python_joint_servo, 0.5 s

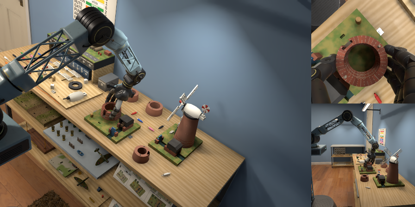R joints 16 55 14 87 3 55 -53, 740 -12 81, -24 27 -93, 72 69 1, 105, tips 0 -68 176, 30 54 178, 0 61 178, -30 56 178. Torso joints 578. Base. Camera -250 -865 1106, 70 41 -58, 60 -78 18
arm.servo_j([0.273, 0.956, 0.239, 1.519, 0.059, 0.963, -0.917])
arm.gripper.move(0.105)
arm.move_thumb(0.000, -0.068, 0.176)
arm.move_index(0.030, 0.054, 0.178)
arm.move_middle(0.000, 0.061, 0.178)
arm.move_ring(-0.030, 0.056, 0.178)
torso.move(0.578)
base.move(0.000, 0.000, 0.000)

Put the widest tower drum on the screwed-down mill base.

arm.servo_j([0.273, 0.961, 0.238, 1.521, 0.059, 0.956, -0.918])
arm.gripper.move(0.090)
arm.move_thumb(0.000, -0.045, 0.176)
arm.move_index(0.030, 0.045, 0.178)
arm.move_middle(0.000, 0.045, 0.178)
arm.move_ring(-0.030, 0.043, 0.178)
